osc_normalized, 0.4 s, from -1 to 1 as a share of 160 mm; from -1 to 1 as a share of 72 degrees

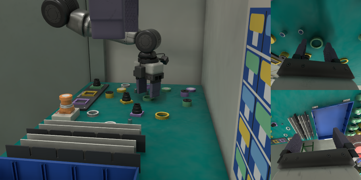R 385 -229 280, 0 0 -100, 0 -100 0, 94. L 368 294 29, 0 0 -100, 76 -65 0, 53. Base. Camera 467 -595 302, -15 95 -29, 99 16 -1

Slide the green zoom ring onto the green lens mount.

[0.000, 0.000, 0.000, 0.000, 0.000, 0.000, -1.00, 0.007, -0.004, -0.019, 0.000, 0.000, 0.000, -0.13, 0.000, 0.000, 0.000]
